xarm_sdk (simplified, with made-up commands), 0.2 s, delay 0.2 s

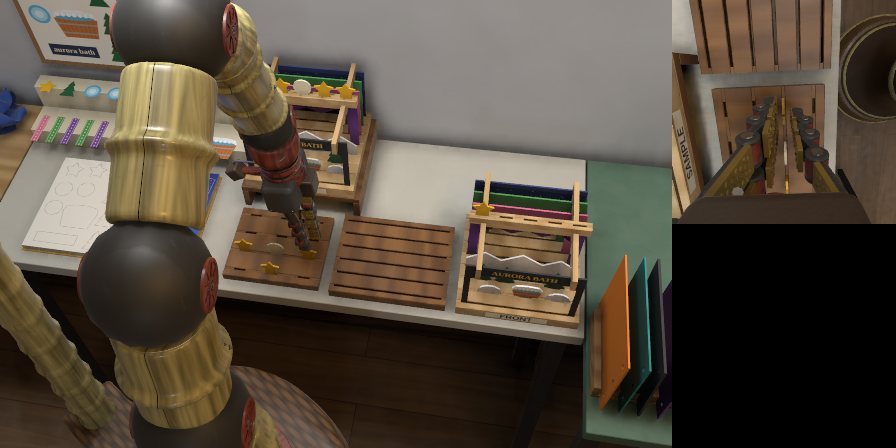R 409 258 85, 6 -9 -99, -84 -55 -1, 13. Base. Camera -62 -368 1172, 39 45 -81, 70 -71 -6
arm.set_servo_cartesian([409.4, 257.9, 84.6, -179.6, -6.1, -56.7])
arm.set_gripper_position(84)
base.move(0.0, 0.0, 0.0)

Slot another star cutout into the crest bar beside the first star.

arm.set_servo_cartesian([410.6, 258.9, 62.5, -179.7, -6.1, -56.6])
base.move(0.2, 0.1, 0.0)
